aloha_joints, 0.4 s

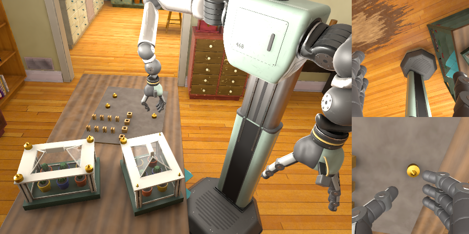R joints 81 83 -123 125 -54 -23 -30, 279 -389 81, -2 1 -100, -91 42 2, 36, tips 0 -28 145, 23 26 147, 0 26 147, -23 26 146. L joints 145 60 -140 116 -80 22 -110, 448 382 378, -1 0 -100, 40 -91 0, 126, tips 0 76 145, 23 -74 147, 0 -74 147, -23 -74 147. Torso joints 923. Base. Camera 931 440 847, -56 -56 -61, -74 67 6
[2.527, 1.048, -2.450, 2.017, -1.391, 0.383, -1.924, 1.00, 0.000, 0.076, 0.145, 0.023, -0.074, 0.147, 0.000, -0.074, 0.147, -0.023, -0.074, 0.147, 1.411, 1.449, -2.151, 2.189, -0.948, -0.403, -0.525, 0.29, 0.000, -0.028, 0.145, 0.023, 0.026, 0.147, 0.000, 0.026, 0.147, -0.023, 0.026, 0.146, 0.923, 0.000, 0.000, 0.000]

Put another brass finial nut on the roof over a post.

[2.526, 1.047, -2.450, 2.015, -1.391, 0.383, -1.924, 1.00, 0.000, 0.076, 0.145, 0.023, -0.074, 0.147, 0.000, -0.074, 0.147, -0.023, -0.074, 0.147, 1.364, 1.460, -2.175, 2.158, -0.873, -0.419, -0.655, 0.28, 0.000, -0.028, 0.145, 0.023, 0.026, 0.147, 0.000, 0.027, 0.147, -0.023, 0.025, 0.147, 0.923, 0.000, 0.000, 0.000]
